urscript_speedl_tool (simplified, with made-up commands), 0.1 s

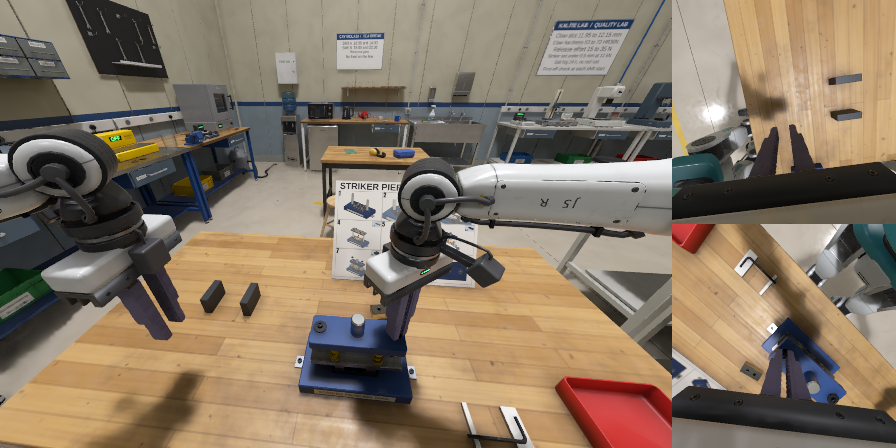R 106 356 244, 0 100 1, -87 0 -50, 8. L -270 321 229, 0 100 0, 9 0 100, 20. Base. Camera 499, 0 51 86, 100 0 0

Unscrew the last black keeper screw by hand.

right: speedl(in_tool([0.001, -0.005, 0.000, -0.04, 0.01, -2.22]), a=5)
right: rq_move(255)
left: speedl(in_tool([0.000, 0.000, 0.000, 0.00, 0.00, 0.00]), a=5)
left: rq_move(214)
set_base([0.000, 0.000, 0.00])
